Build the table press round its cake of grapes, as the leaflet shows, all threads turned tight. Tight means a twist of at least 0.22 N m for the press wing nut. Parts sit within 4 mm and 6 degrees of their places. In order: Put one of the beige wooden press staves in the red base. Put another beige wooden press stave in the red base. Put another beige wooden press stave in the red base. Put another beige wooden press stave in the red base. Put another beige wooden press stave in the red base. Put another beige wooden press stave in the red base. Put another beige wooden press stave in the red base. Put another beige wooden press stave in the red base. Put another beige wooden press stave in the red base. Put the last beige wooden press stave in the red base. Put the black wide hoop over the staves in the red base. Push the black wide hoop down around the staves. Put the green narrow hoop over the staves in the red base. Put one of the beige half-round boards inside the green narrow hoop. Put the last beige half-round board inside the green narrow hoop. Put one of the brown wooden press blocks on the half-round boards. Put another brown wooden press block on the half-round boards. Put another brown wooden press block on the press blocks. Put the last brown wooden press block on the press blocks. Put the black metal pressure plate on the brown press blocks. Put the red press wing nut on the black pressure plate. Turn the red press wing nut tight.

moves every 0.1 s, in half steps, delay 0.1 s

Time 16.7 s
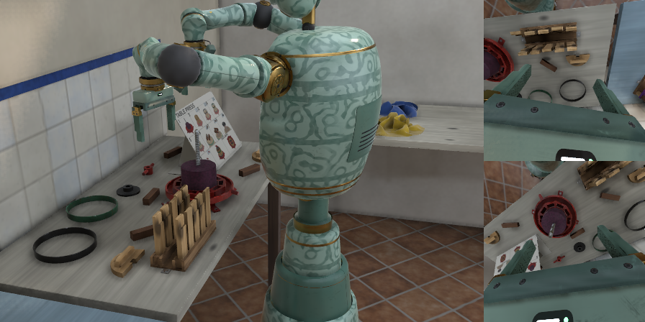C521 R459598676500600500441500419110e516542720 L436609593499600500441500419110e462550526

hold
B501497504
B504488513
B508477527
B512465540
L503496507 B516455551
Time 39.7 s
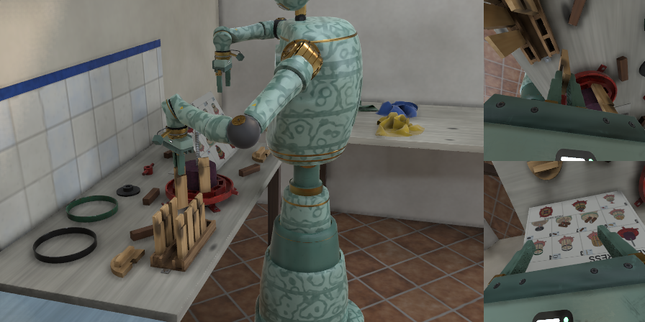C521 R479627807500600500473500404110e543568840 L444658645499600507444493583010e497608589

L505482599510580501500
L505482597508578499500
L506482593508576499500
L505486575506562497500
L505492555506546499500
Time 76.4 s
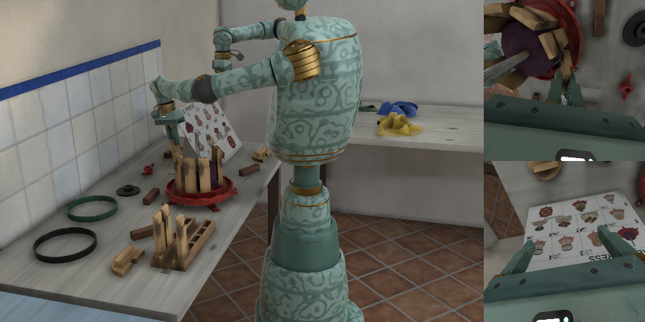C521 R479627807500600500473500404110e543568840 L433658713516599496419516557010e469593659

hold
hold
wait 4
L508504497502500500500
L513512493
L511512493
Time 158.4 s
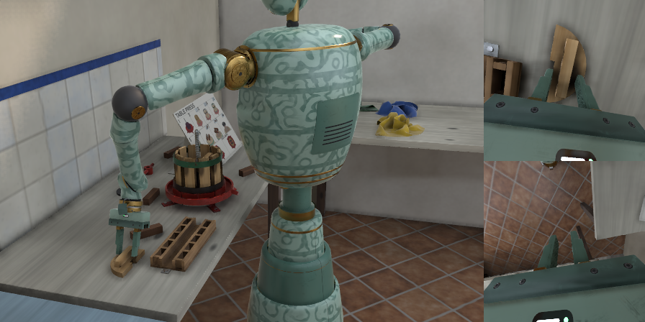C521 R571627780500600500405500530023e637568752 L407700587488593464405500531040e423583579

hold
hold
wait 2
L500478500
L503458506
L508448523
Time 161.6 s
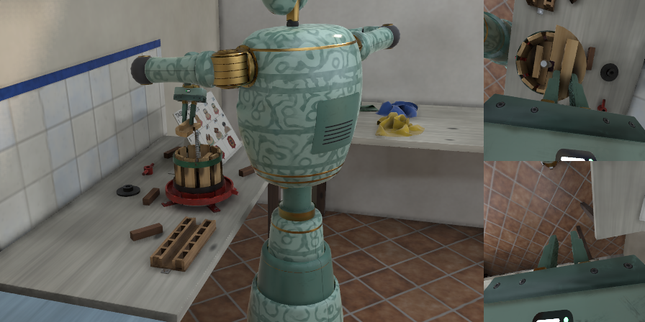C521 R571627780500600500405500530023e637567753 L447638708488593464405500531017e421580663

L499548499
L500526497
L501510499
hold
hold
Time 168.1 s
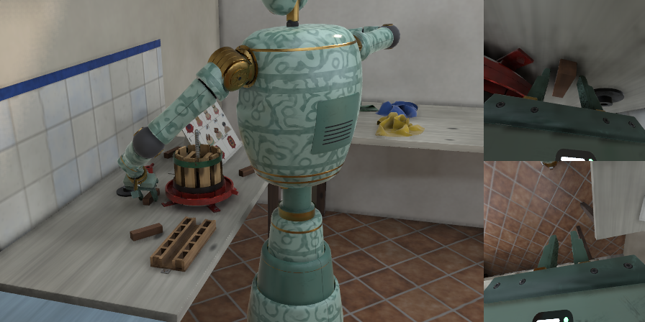C521 R571627780500600500405500530023e637567753 L408703692512587549403500524040e428620608

L500498500
hold
hold
hold
L500478500
L500454500
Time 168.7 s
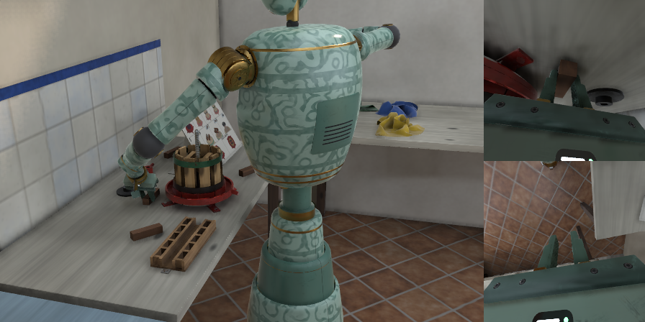C521 R571627780500600500405500530023e637567753 L408703692512587548403500524025e428620608

L499422499
L501396499
L504378499501504499500
L511368500500510497500
L521364502499522499500
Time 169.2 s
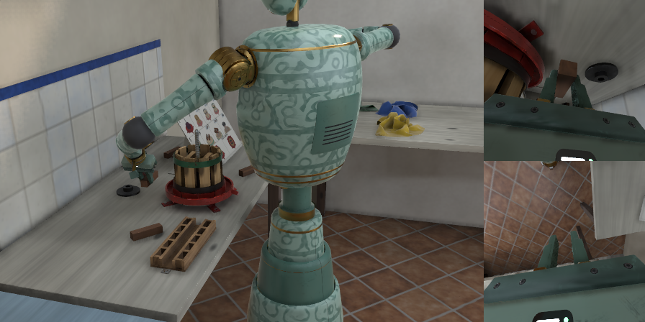C521 R571627780500600500405500530023e637567753 L408682692512587549403499525025e422609601

L534366504500536500500
L551374504501556499500
L563384506500572497500
L571396505499582499500
L573406505500586500500
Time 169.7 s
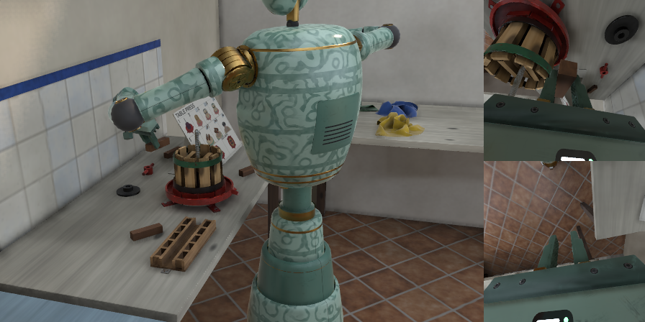C521 R571627780500600500405500530023e637567753 L418649693529587540420499559025e416596600

L572410503501586499500
L571412502500586497500
L569420501499584499500
L565430502499582499500
L554462502499570499500
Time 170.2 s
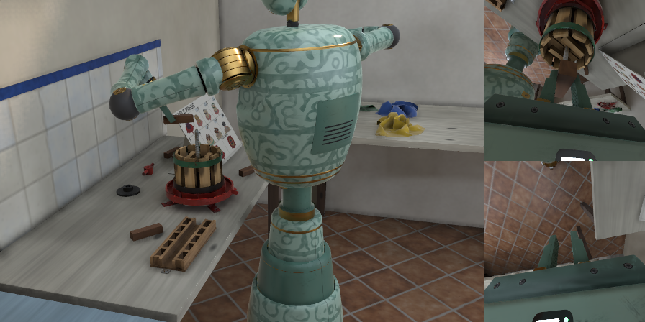C521 R571627780500600500405500530023e637567753 L436626694549587509482500598025e412592618

L542498501501556499500
L530542499501540499500
L518574499500526500500
L511604500
L504612502501504499500e530574497
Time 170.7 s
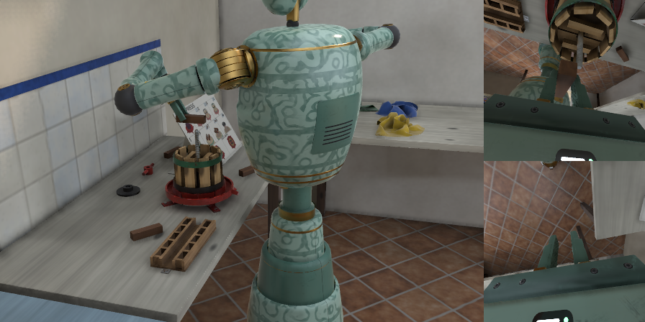C521 R571627780500600500405500530023e637567753 L446630694548587486528500596025e413595631

L501600499e529566492
L501576499e524548494
L500546500
L500526500
hold
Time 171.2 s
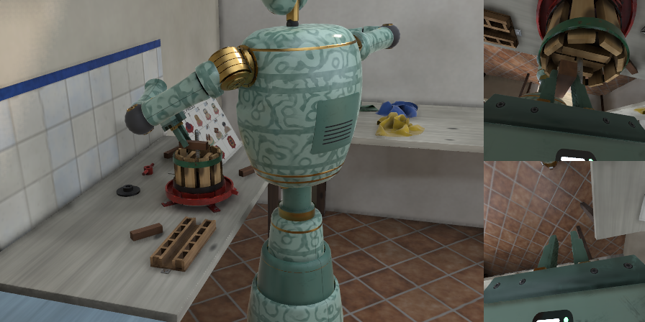C521 R571627780500600500405500530023e637567752 L447652694548586485530500595025e420609630

L500502500
hold
hold
L503518503
L505534506
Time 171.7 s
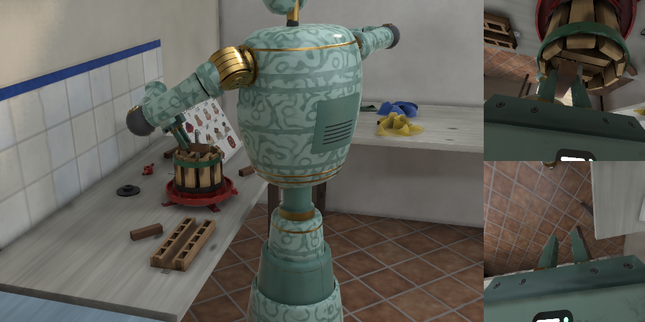C521 R571627780500600500405500530023e637567753 L447654694548587485530500595025e420610630

L504538504
L501530501
L500516500
hold
L500500500
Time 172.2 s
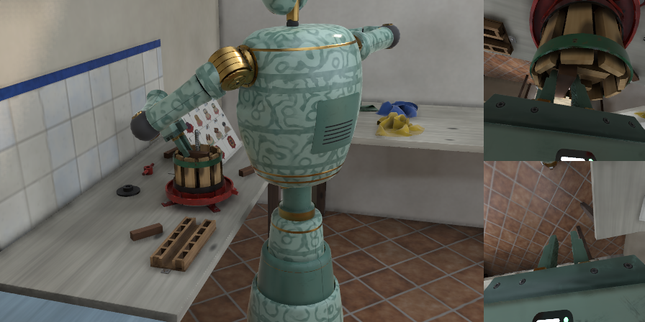C521 R571627780500600500405500530023e637567753 L447662695548586485530500595025e423614631

hold
L500500500500500500510
L500498500500500500507
hold
hold
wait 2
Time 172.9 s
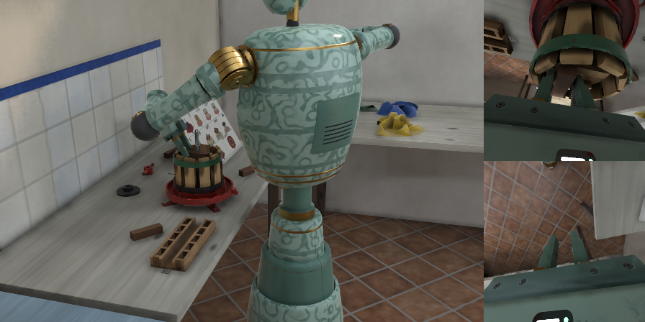C521 R571627780500600500405500530023e637567753 L447662695548586485530500595035e423614631

hold
hold
hold
L500478500
L500458497
L497450491500498503500
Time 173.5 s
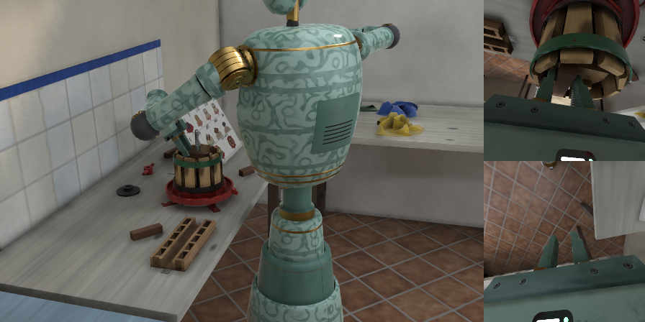C521 R571627780500600500405500530023e637567753 L447660695548586485530500595032e422613631

L495458483501494504500
L483480461504484513500
L472502436505474523516
L462516407503462533500e498480375
L452522388502454540500e504462356
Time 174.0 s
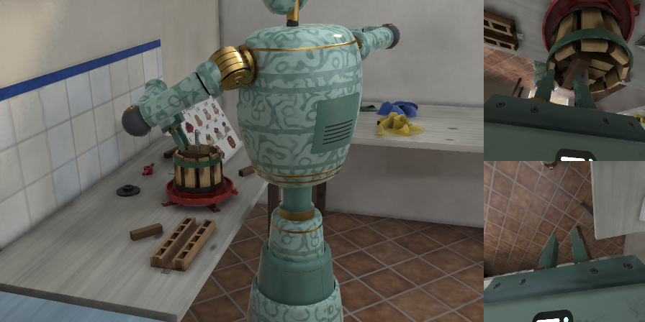C521 R571627780500600500405500530023e637567753 L444653688540591492519500598048e418607619

L447524374500450544500
L446522373496450545500
L444524371490450545500
L444530371487452542500
L452548383486458538500
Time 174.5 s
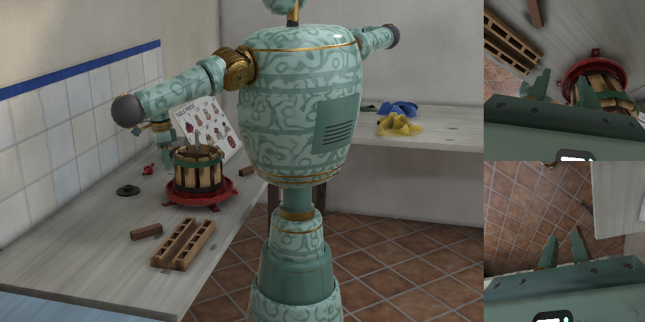C521 R571627780500600500405500530023e637568752 L430659655502600500474500597048e420587585

L459570398486462532500
L468596426487472524500
L480610453491482514500
L492600477496492507500
L499578493
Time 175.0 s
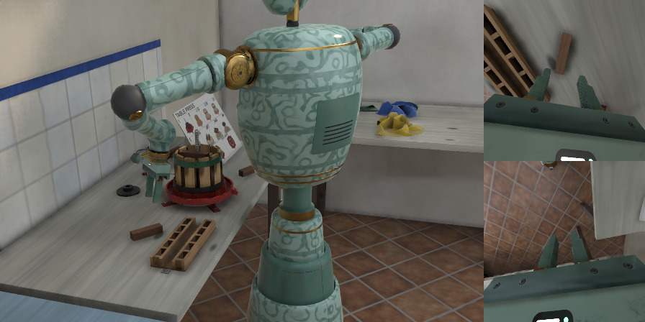C521 R571627780500600500405500530023e637568752 L420680632479597487447500585048e423585580

L500550500
L501528501
hold
hold
L500500500
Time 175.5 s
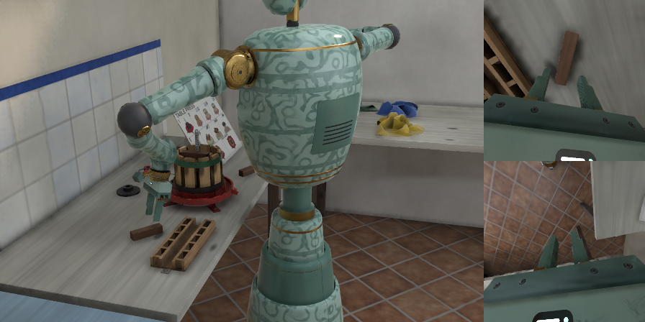C521 R571627780500600500405500530023e637568752 L420692631478597486446500584048e425595581

hold
L500502500
L500514500
L500528497
L500542497500502500500
L500548497
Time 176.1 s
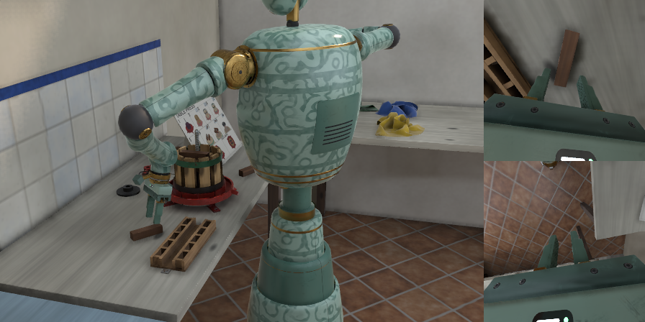C521 R571627780500600500405500530023e637568753 L420695631478597486446500584048e426597582

L500540497
L500526497
L500512500
L500504500
hold
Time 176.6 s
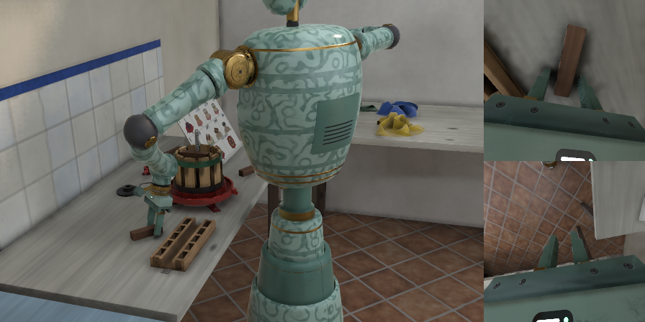C521 R571627780500600500405500530023e637568753 L420704630478597486447500585048e428604583

L500498500500500500460
L500498500500500500460
L500500500500500500460
L500500500500500500490
L500500500500500500490
L500500500500500500490
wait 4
L500476500
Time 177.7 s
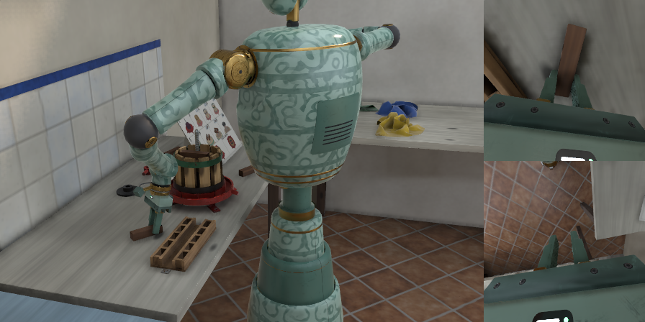C521 R571627780500600500405500530023e637568753 L420704630478597486447500585025e428604583

L503452503500496500500
L508426520500482500500
L517412542499464499500
L528406567497442500500
L537406589497424500500
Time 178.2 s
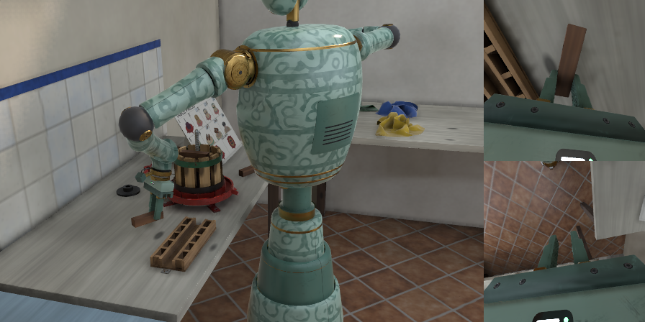C521 R571627780500600500405500530023e637568753 L422690635480597484436500577025e425598583

L541406602499416501500
L541406604499414501500
L542408603499416501500
L542408603499416499500
L542406606499414499500
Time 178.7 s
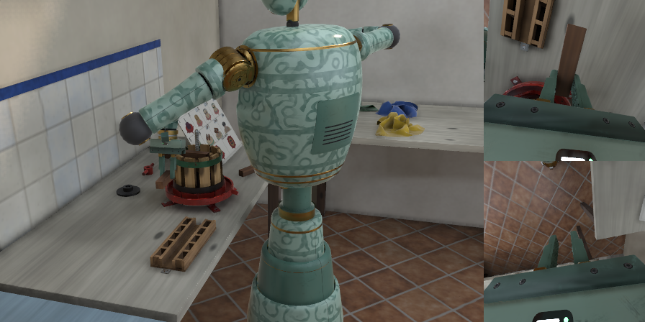C521 R571627780500600500405500530023e637568753 L432666660496597475401499514025e421607603

L542404609500412500500
L544406607500412500500
L544408607500412500500
L542414606500416500500
L539424606500418500500e503458585
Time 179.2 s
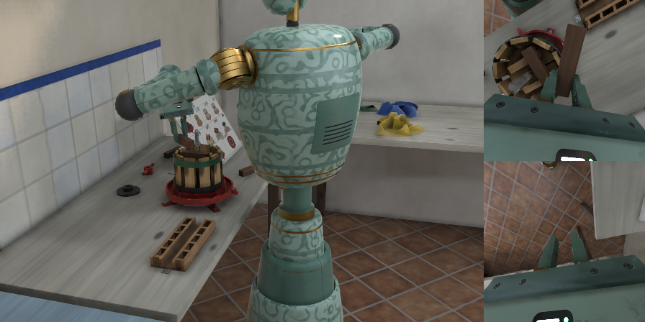C521 R571627780500600500405500530023e637567753 L443642688515597479420500441025e413595630

L534460592500430500500
L528500573501444499500
L518550549503460500500
L512584530503476500500
L505594514501488499500e523566498
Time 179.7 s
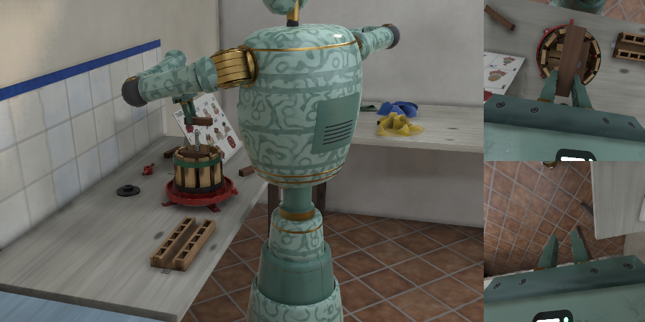C521 R571627780500600500405500530023e637567753 L451636709524597490465499406025e416592646

L503582506e521560494
L501558499501500501500
L501532499
hold
hold
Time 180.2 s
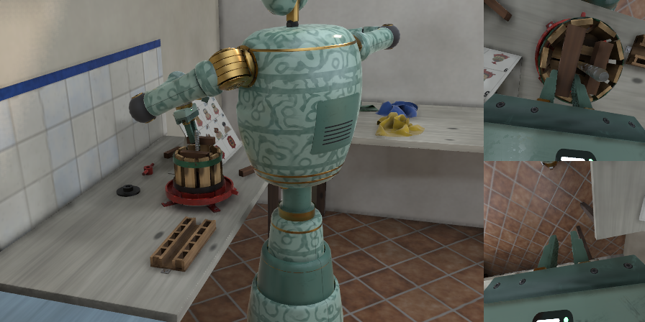C521 R571627780500600500405500530023e637568752 L452654711524597492470500405025e420604645

L500500500
hold
L500502497
L497516494
L496534490
L496538490501500501500
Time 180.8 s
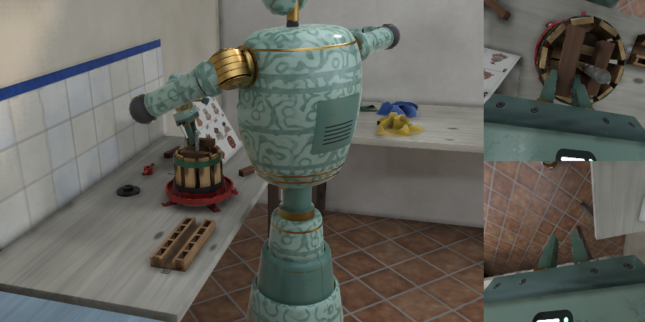C521 R571627780500600500405500530023e637568753 L452656710524597492470500405025e420605644

L499530496
L501518499
hold
hold
L500500500500500500510
